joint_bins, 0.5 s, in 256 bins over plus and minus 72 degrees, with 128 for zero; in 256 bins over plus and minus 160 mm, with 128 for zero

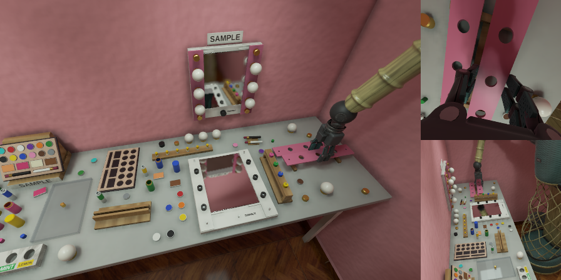R joints 124 51 -5 106 -75 -22 -48, 540 -576 866, -1 0 -100, -96 27 1, 58. Torso joints 845. Camera 255 126 1541, 62 -32 -72, -46 -89 0

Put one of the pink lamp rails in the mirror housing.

140 119 129 141 124 123 124 109 128
